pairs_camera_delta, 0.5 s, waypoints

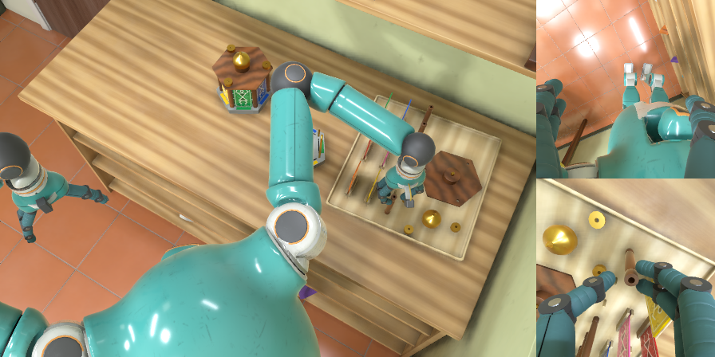R 323 45 1258, 4 45 89, -100 5 2, 21, tips 0 -20 146, 12 19 147, -12 19 147. L -391 71 965, 3 45 89, 88 -43 19, 126, tips 0 75 145, 12 -74 147, -12 -74 147. Base. Camera 1257, -3 -45 -89

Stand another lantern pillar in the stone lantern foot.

R: position x=+0 y=+0 z=+1 rotation rx=+0.0 ry=+0.0 rz=-0.1 grip=-13 thumb thumb_x=+0 thumb_y=+6 thumb_z=+0 index index_x=+0 index_y=-6 index_z=+0 middle middle_x=+0 middle_y=-8 middle_z=+0 | L: position x=+0 y=+0 z=+1 | base forward=+0 left=+0 turn_left=+0.0
